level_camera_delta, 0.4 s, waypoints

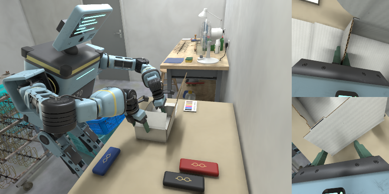R -71 552 759, 21 96 19, 74 -3 -67, 83. L 70 616 960, 25 96 -8, -28 0 -96, 3. Base. Camera 1452, -4 45 89, 100 8 0

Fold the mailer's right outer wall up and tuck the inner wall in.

R505494509489491478495 L498523502501501502498 B500500500
